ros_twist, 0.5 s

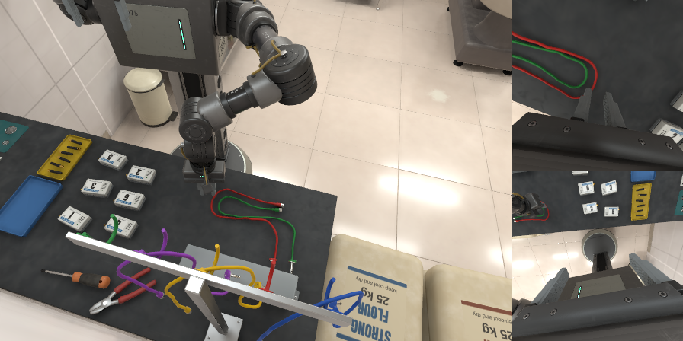R 314 -43 466, 0 0 -100, 0 -100 0, 110. L 519 214 76, 7 -1 -100, 14 -99 2, 23. Base. Camera 953 410 879, -55 -6 -83, -14 99 2

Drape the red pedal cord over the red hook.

right_twist: {linear: {x: 0.000, y: 0.000, z: 0.000}, angular: {x: 0.00, y: 0.00, z: 0.00}}
right_gripper: {position: 0.110}
left_twist: {linear: {x: -0.021, y: -0.003, z: -0.033}, angular: {x: 0.02, y: 0.11, z: -0.07}}
left_gripper: {position: 0.023}
cmd_vel: {linear: {x: 0.000, y: 0.000}, angular: {z: 0.000}}
